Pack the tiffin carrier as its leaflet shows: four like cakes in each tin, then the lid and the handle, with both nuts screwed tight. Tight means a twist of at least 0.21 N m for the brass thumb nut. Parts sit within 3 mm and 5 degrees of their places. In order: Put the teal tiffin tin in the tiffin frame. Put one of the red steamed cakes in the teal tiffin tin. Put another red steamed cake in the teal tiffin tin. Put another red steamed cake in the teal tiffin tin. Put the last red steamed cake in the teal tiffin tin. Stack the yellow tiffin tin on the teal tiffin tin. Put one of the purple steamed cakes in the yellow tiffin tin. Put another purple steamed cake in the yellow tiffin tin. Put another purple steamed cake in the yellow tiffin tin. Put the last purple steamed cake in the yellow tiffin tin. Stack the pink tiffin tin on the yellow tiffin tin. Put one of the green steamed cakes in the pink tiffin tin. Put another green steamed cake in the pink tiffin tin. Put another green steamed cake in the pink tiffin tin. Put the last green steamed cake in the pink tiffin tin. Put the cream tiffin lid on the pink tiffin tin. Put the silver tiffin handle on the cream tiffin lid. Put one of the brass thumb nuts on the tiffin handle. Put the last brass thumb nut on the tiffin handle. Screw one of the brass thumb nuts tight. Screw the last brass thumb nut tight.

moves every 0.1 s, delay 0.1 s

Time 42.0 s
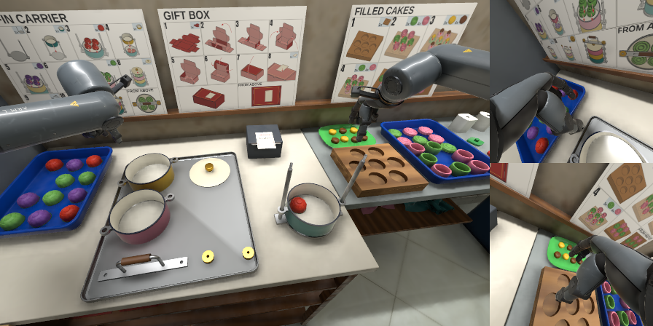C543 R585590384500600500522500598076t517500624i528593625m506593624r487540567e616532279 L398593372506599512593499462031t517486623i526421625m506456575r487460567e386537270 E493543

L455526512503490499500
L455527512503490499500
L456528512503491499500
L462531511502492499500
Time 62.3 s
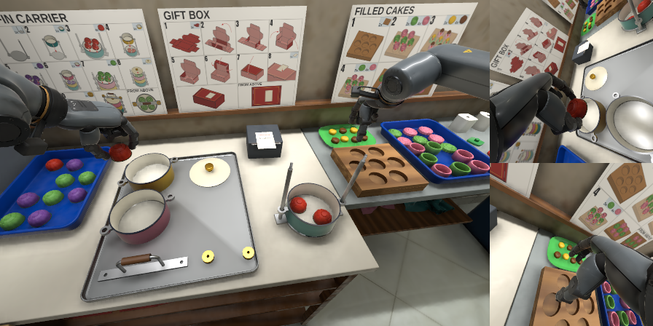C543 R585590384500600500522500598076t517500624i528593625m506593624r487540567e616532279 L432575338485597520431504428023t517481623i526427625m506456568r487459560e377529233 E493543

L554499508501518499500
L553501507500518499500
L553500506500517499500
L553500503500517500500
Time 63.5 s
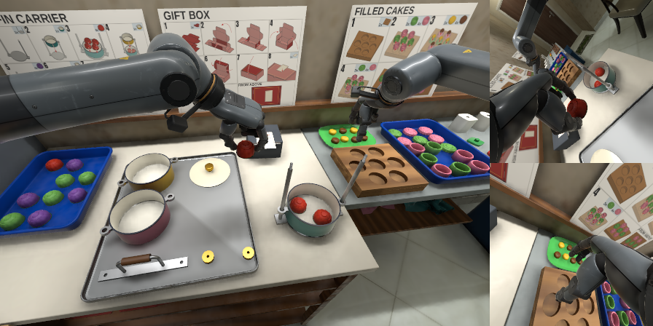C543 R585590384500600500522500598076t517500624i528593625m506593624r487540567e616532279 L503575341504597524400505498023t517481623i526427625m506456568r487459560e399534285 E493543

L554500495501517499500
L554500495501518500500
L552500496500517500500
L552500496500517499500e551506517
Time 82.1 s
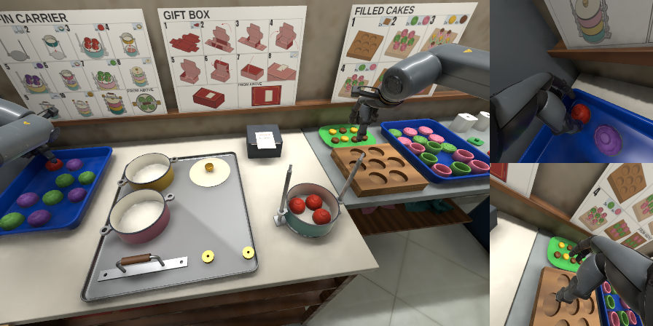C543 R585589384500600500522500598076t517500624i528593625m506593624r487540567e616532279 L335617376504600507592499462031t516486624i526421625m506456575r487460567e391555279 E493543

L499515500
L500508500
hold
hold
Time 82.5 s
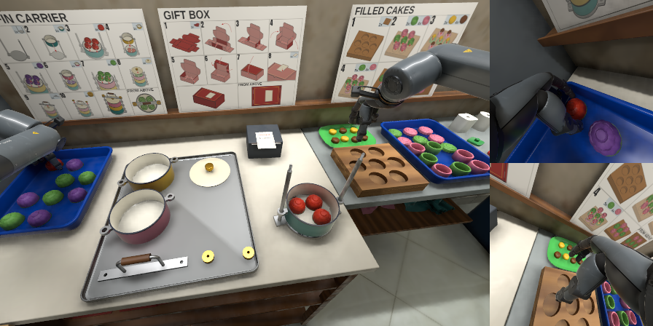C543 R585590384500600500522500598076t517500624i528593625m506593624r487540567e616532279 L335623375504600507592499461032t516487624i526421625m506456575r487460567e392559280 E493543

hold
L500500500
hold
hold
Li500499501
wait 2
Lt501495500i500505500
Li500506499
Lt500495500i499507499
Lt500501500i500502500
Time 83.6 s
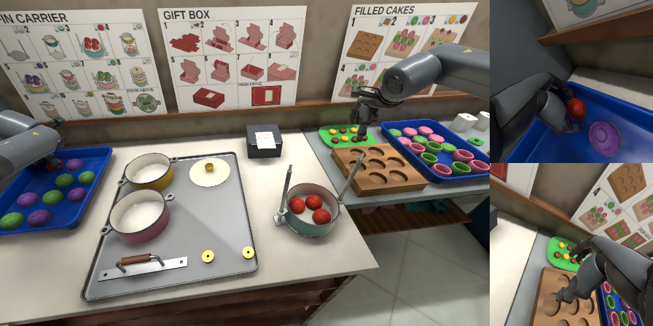C543 R585590384500600500522500598076t517500624i528593625m506593624r487540567e616532279 L335623375504600507592499461027t517484624i526424625m506456575r487460567e392559280 E493543

Lt501496499i500505499m500500499r500500499
Lm500500497r500500497
L501490499t501494499i500505499
L504473499500501501500t500495500m500500497r500500497
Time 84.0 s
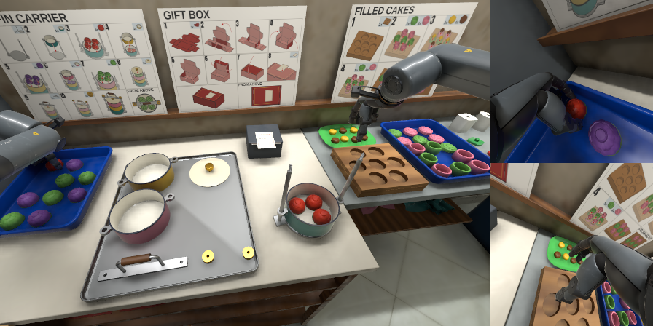C543 R585590384500600500522500598076t517500624i528593625m506593624r487540567e616532279 L335623375504600507592499461026t517483623i526426625m506456574r487460566e392559280 E493543

L513465498500506500500m500500497r500500497
L528471495500513499500m500500497
L539479493500517499500m500500497r500499498e480476470
L543481493501519499500
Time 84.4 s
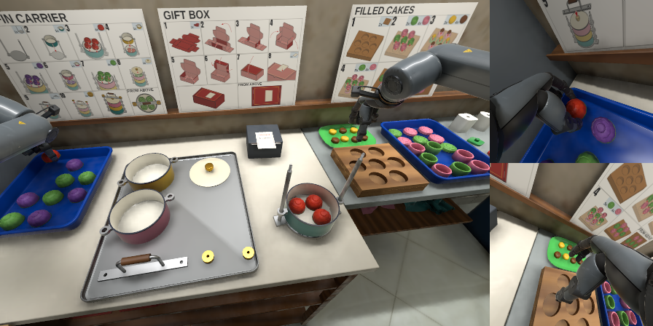C543 R585590384500600500522500598076t517500624i528593625m506593624r487540567e616532279 L344611374504600506587499450025t516482624i526427625m506456569r487460562e384548268 E493543

L543482494500519499500
L543482494500519499500
L544481494500520498500
L544481493500520498500
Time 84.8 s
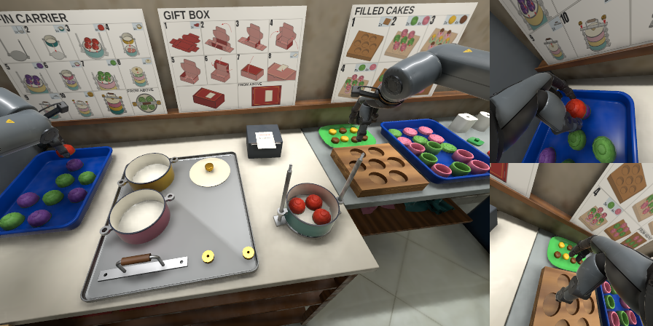C543 R585590384500600500522500598076t517500624i528593625m506593624r487540567e616532279 L360604372506600506572500430024t516482624i526427625m506456568r487459561e380543261 E493543

L544481493500519498500
L543482494500519499500
L543482494500520499500
L544482494499520498500e500490495
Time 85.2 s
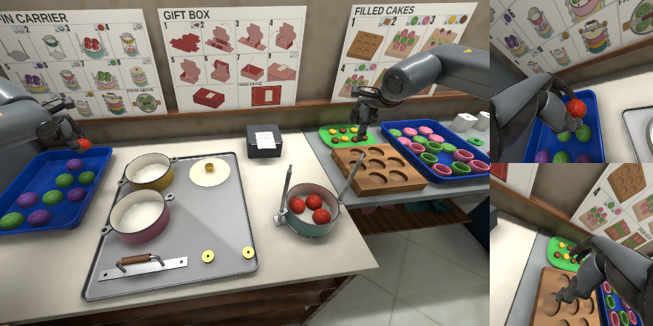C543 R585589384500600500522500598076t517500624i528593625m506593624r487540567e616532279 L379596369509599504549499413024t516482624i526427625m506456568r487459561e378539255 E493543

L544481494499519498500e501489497
L543481494500519499500
L542482493500519499500
L543482493500519499500
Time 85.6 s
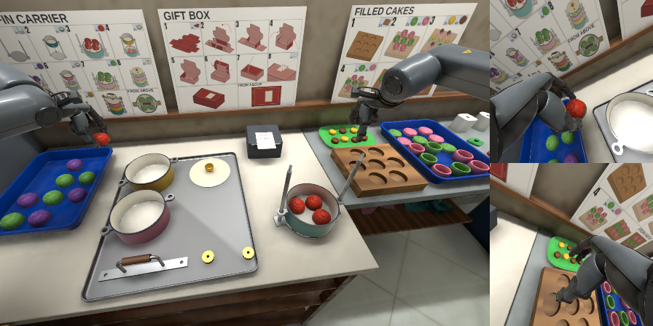C543 R585590384500600500522500598076t517500624i528593625m506593624r487540567e616533279 L398588366511599501522498402024t516482624i526427625m506456568r487459561e378536253 E493543

L544481494500519499500
L543481494500519499500
L543482493500519498500
L543483492500519498500
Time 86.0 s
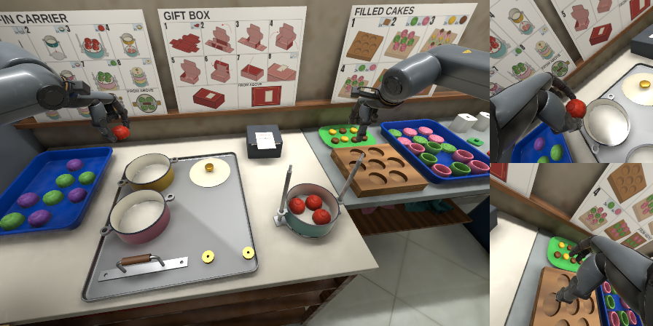C543 R585590384500600500522500598076t517500624i528593625m506593624r487540567e616533279 L417580364512599498493499400024t516482624i526427625m506456568r487459561e379534255 E493543

L543484492500519499500e506495512
L543486491499518499500e507495513
L543487490499519499500t501495500i500504500e507498514
L542489489499519499500e508498515
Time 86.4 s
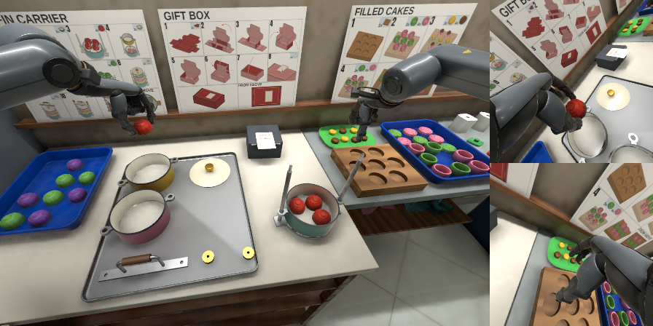C543 R585590384500600500522500598076t517500624i528593625m506593624r487540567e616533279 L436573360513599494465499406024t516482624i526427625m506456568r487459561e382533260 E493543

L541491488499519500500
L540492487499518500500
L531494490499514499500
L514497495
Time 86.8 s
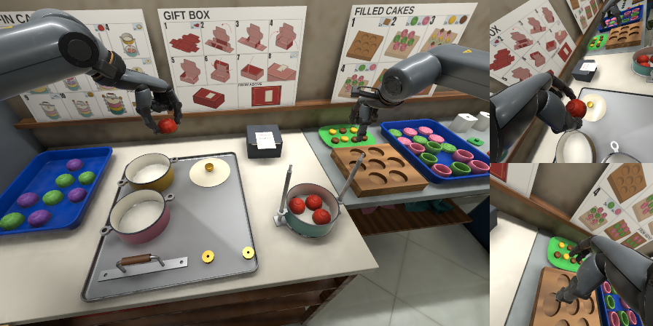C543 R585590384500600500522500598076t517500624i528593625m506593624r487540567e616532279 L455569355511599489440498420023t516481624i526427625m506456568r487459561e385532267 E493543

hold
L498500500500500500500
hold
hold
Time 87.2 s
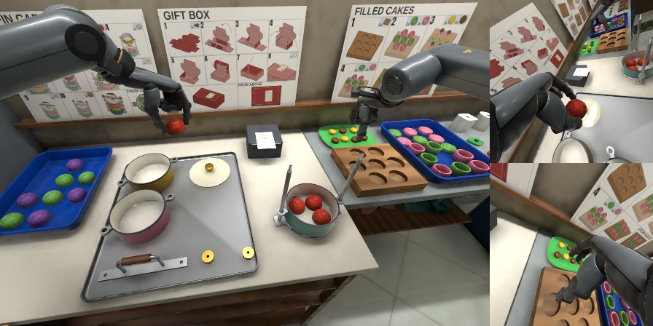C543 R585590384500600500522500598076t517500624i528593625m506593624r487540567e616532279 L458568354511599488435498424023t516481624i526427625m506456568r487459561e386532268 E493543

L518498494500508500500
L535496487499516500500
L543495484499519500500
L542495485499519500500e516499520
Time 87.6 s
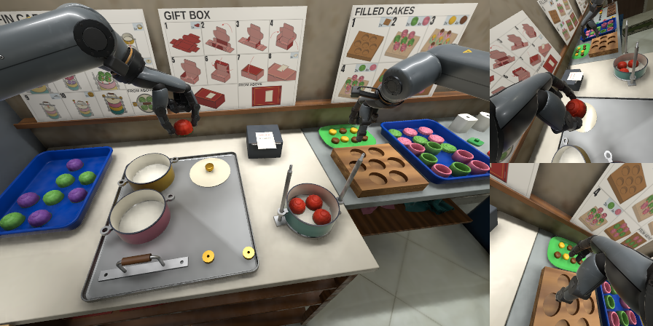C543 R585590384500600500522500598076t517500624i528593625m506593624r487540567e616532279 L466568351509599487427498432023t516481624i526427625m506456568r487459561e389533272 E493543

L542495485499519499500e519500522
L541495485499518499500e521500522
L541496484499519500500
L541495484499519500500
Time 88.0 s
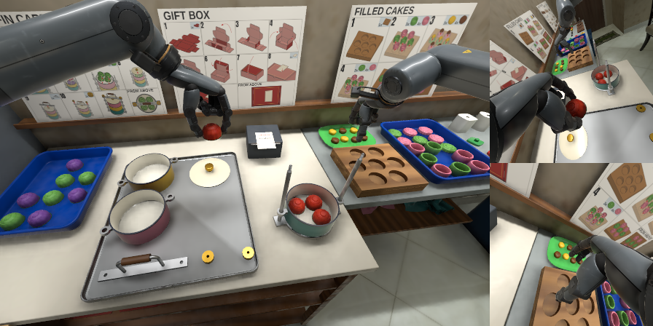C543 R585590384500600500522500598076t517500624i528593625m506593624r487540567e616532279 L486565344505598483409497459023t517481624i526427625m506456568r487459561e399533284 E493543

L541495484499519499500
L541495485499518499500
L541495484499518500500e534499520
L541496484499519500500e536498518
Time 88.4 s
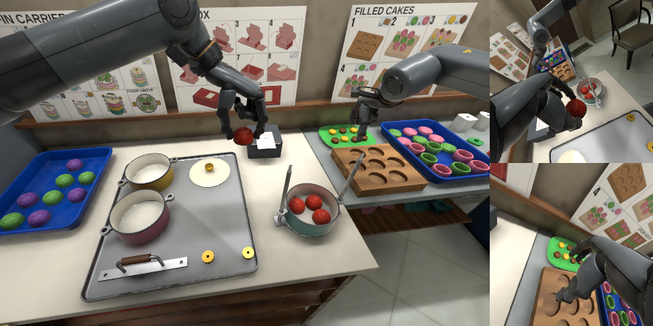C543 R585590384500600500522500598076t517500624i528593625m506593624r487540567e616533279 L504563337500598481401497486023t517481624i526427625m506456568r487459561e413534294 E493543

L542496484499519499500e539499517
L541496485499518499500
L540495484499518500500
L540496484500519500500
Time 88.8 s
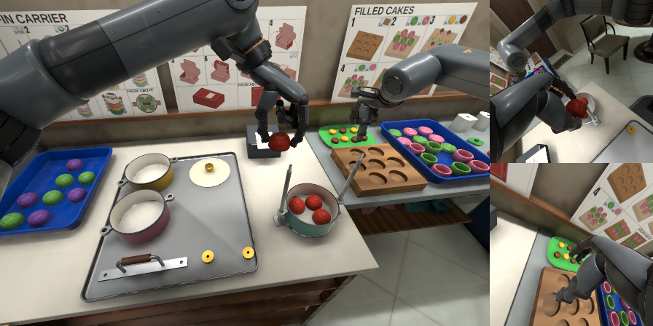C543 R585590384500600500522500598076t517500624i528593625m506593624r487540567e616532279 L522561330495598480401498515023t517481624i526427625m506456568r487459561e431533300 E493543

L537500485500519499500
L532508487499517499500
L524524491499511500500e527508502
L516540494500505500500e513515503
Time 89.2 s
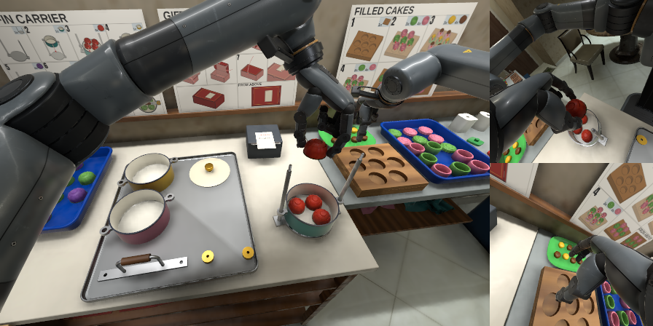C543 R585590384500600500522500598076t517500624i528593625m506593624r487540567e616532279 L535562325491598481408499539023t517481624i526427625m506456568r487459561e445535302 E493543

L507549498e502520504
L502552499
L500554500
L500554500
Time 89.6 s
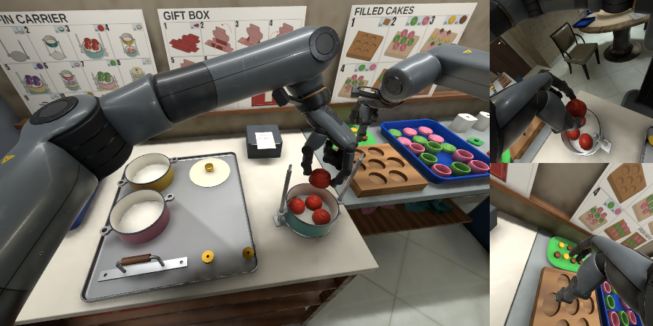C543 R585590384500600500522500598076t517500624i528593625m506593624r487540567e616532279 L540582323489598481410498543023t517481624i526427625m506456568r487459561e448543303 E493543

L499553500e498524500
Re500500500 L500548500e501519499
L500531500
L499513500
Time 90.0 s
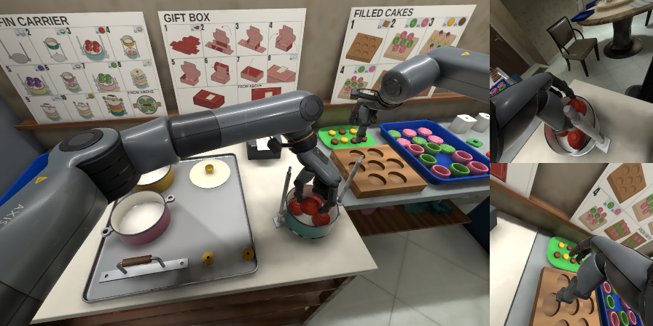C543 R585591384500600500522500598076t517500624i528593625m506593624r487540567e616533279 L540606323489598481410499543023t517481624i526427625m506456568r487459561e447554304 E493543

hold
hold
L500499500
hold
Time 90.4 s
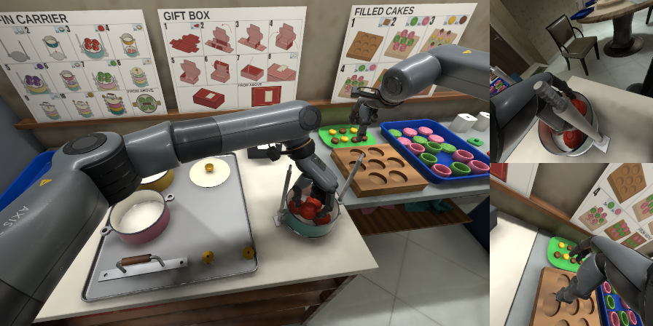C543 R585590384500600500522500598076t517500624i528593625m506593624r487540567e616533279 L540609323490598481410499543023t517481624i526427625m506456568r487459561e447555304 E493543

L500501500
L499510499
L499520498
L499523499
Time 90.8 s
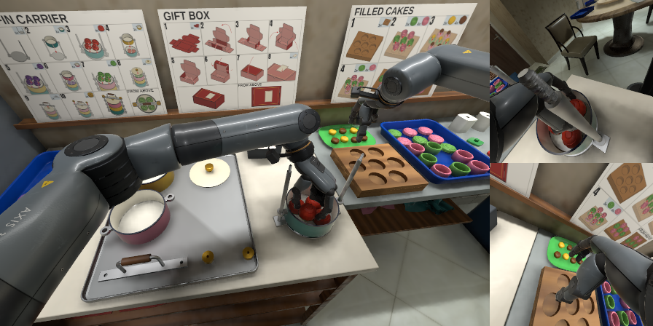C543 R585590384500600500522500598076t517500624i528593625m506593624r487540567e616533279 L540612323490598481410499543023t517481624i526427625m506456568r487459561e447556304 E493543

L499521500
L500514500
L500508499
L500505500
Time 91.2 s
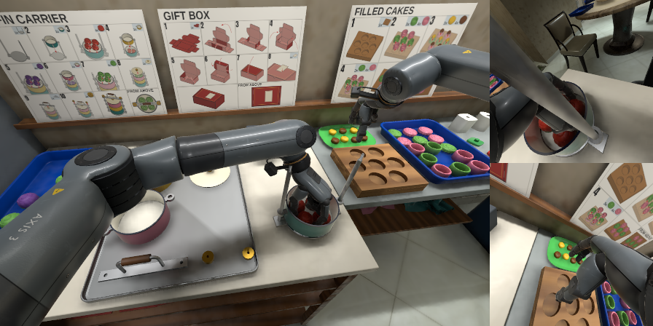C543 R585590384500600500522500598076t517500624i528593625m506593624r487540567e616533279 L540619323490598481410499543023t517481624i526427625m506456568r487459561e447561303 E493543

L500504500
L500502500
hold
hold
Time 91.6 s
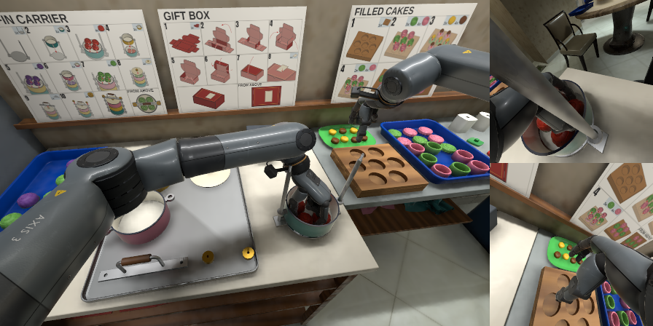C543 R585590384500600500522500598076t517500624i528593625m506593624r487540567e616533279 L540621323490598481410499543023t517481624i526427625m506456568r487459561e448562303 E493543

Lt500498500i500502500
Lt499500500i500501500
Lt500501500i500499500
Lt500502500i500498500
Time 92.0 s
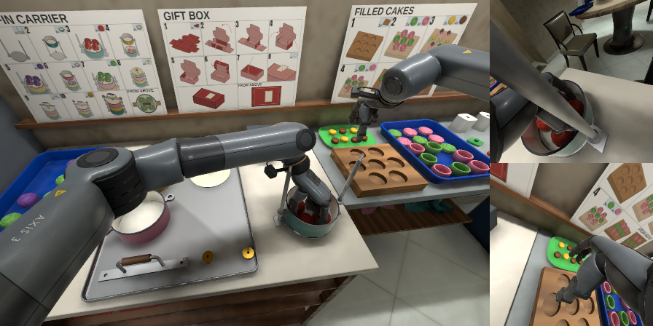C543 R585590384500600500522500598076t517500624i528593625m506593624r487540567e616533279 L540621323490598481410499543024t516481624i526427625m506456568r487459561e448562303 E493543

Lt500502500i500497500
Lt500503500i500497500
Lt500504500i500496500m500500503r500501502
Lt501503500i500498500m500500505r500501504
Lm500500505r500501504
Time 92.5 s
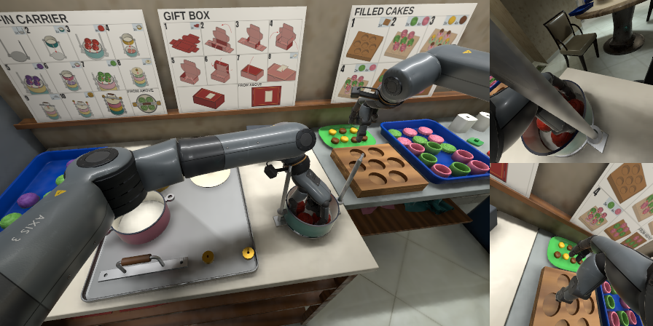C543 R585590384500600500522500598076t517500624i528593625m506593624r487540567e616533279 L540621323490598481410499543029t516485624i526422625m506456569r487459561e448562303 E493543

Lm500500504r500500503
Lr500500502
hold
Lr500500501
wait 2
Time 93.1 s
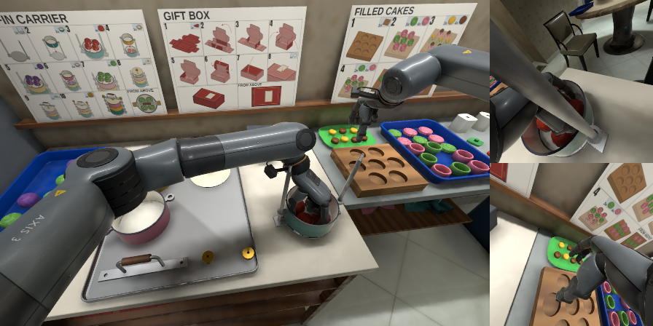C543 R585590384500600500522500598076t517500624i528593625m506593624r487540567e616533279 L540621323490598481410499543031t517486624i526421625m506456575r487460566e448562303 E493543

L500479500e498487502
L500457500e496477503
L499445499e497473503
L499444499e497474502
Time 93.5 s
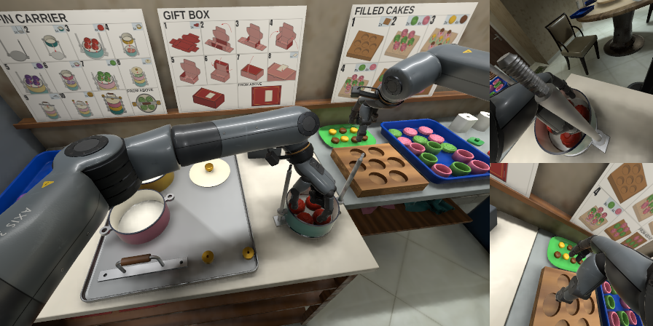C543 R585590384500600500522500598076t517500624i528593625m506593624r487540567e616533279 L540609323490598482410499543031t517486624i526421625m506456575r487460567e447557303 E493543

L500445499e501476501
L500445500e503476500
L500445500e503474498
L498446500e505474498
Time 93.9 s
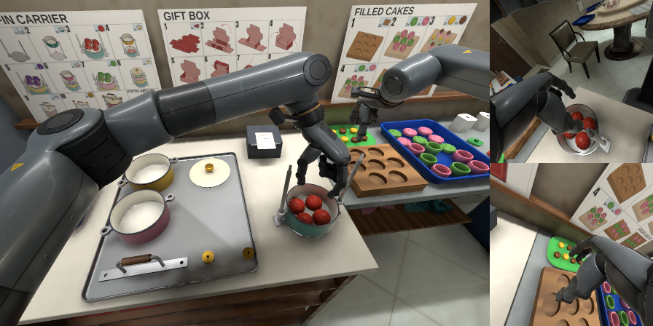C543 R585590384500600500522500598076t517500624i528593625m506593624r487540567e616533279 L540585323490598482410499543031t517486624i526421625m506456575r487460567e446546304 E493543

L488452502500497500500
R496499499500499500500 L476462505500493500500
R477499497500496500500 L463479509501488500500
R457498495500492500500 L452492512502483500500e447495492
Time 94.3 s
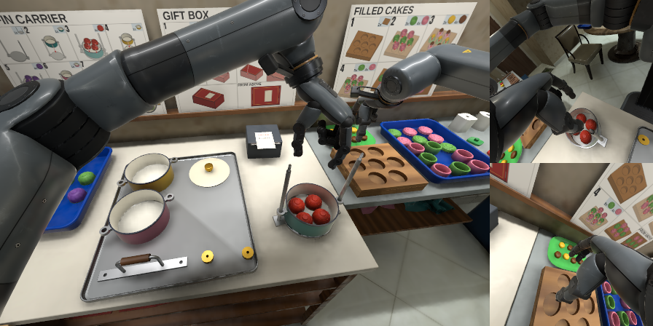C543 R583590384500600500521500598076t517500624i528593625m506593624r487540567e615533279 L532565325491598482407498536031t517486624i526421625m506456575r487460567e442536303 E493543

R447499494500490500500 L446500514502481500500e443497487
R446501493500490500500 L445502514501481500500e445499482
R447502492500490500500 L446502513501482500500e449499478
R447501492500490500500 L447502513502482500500
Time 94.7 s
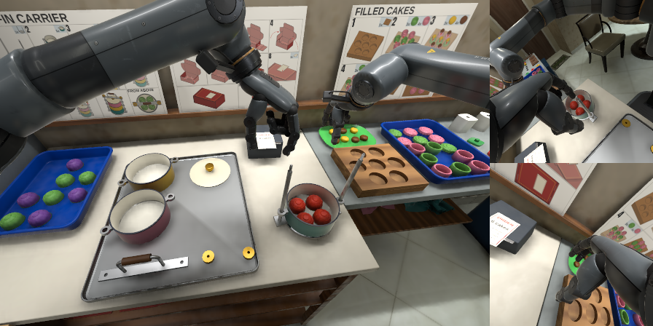C543 R558590380500600500505500600076t517500624i528593625m506593624r487540567e612533285 L507565331497598483400498505031t517486624i526421625m506456575r487460567e413535294 E493543

R447501493500489500500 L447502514502482501500
R446502493500489501500 L445503514502482501500
R447502493500490501500e483500520 L445503514502482500500
R447502492500490500500e480498521 L446503513501481500500
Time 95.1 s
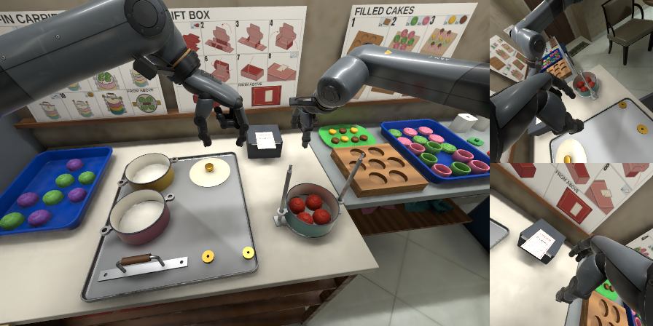C543 R538591377500600500491500600076t517500624i528593625m506593624r487540567e608533291 L486566336501599485402498480031t517486624i526421625m506456575r487460567e399535285 E493543

R446501492500490500500e477499522 L446502513501481500500
R446502493500490500500 L446503512502482500500
R447503493500490500500 L445504511502482501500e478495464
R447503493500490501500 L446505509502481501500
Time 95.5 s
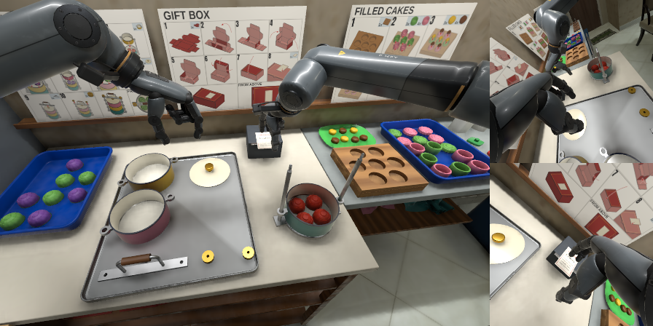C543 R514591374501600500475500597076t517500624i528593625m506593624r487540567e597533301 L462568342505599489412499453031t517486624i526421625m506456575r487460567e386535270 E493543

R448504493500490501500 L446505507502481501500
R448505492500490500500 L446507505501482502500
R447506492501489500500 L445508504501482502500
R447506493501489501500 L446509502501482502500
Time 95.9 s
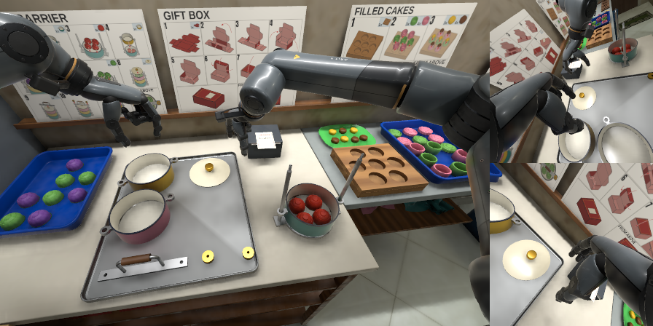C543 R491593370501600499461501592076t517500624i528593625m506593624r487540567e584535310 L439571345506600492428499430031t517486624i526421625m506456575r487460567e379534255 E493543

R447506493500490501500 L445510501501482502500
R448506493500491501500 L447510500501482502500
R448507493501490501500 L447510500501481502500
R448507493501490500500 L446510500501482502500
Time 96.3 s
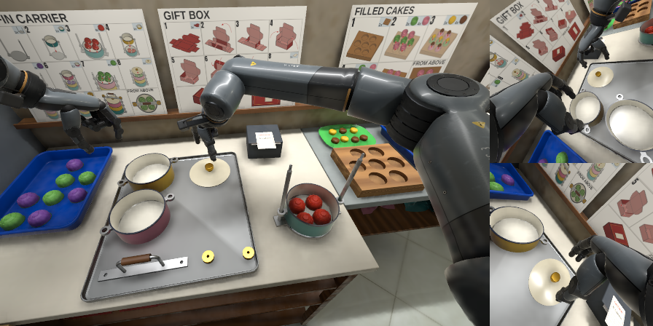C543 R468596367500600499447501585076t517500624i528593625m506593624r487540567e568539316 L415575345505600495450498413031t517486624i526421625m506456575r487460567e376532242 E493543

R448507493500490500500 L446511500501482502500
R448507492500490501500 L446511500501482502500
R447507493501490501500 L446510500501482502500
R448507494501490501500 L446510500501482502500
